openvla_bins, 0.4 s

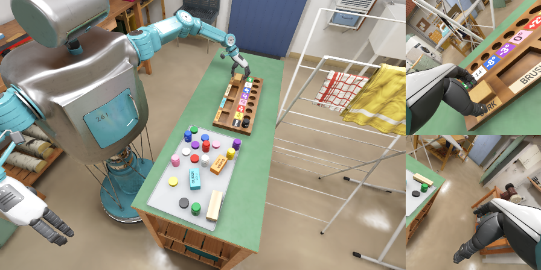R -341 188 458, -5 63 78, 81 48 -34, 96, tips 15 -12 123, 21 106 124, 4 106 125. L 223 -365 1262, -5 63 77, -95 -27 16, 54, tips 15 -12 125, 24 -82 125, 7 -82 125. Base. Camera 797, 4 -63 -78

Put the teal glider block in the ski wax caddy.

128 128 128 128 128 128 255 128 128 128 128 128 128 128 128 128 116 134 77 126 137 140 247 128 140 127 128 117 128 128 117 128 128 128 128
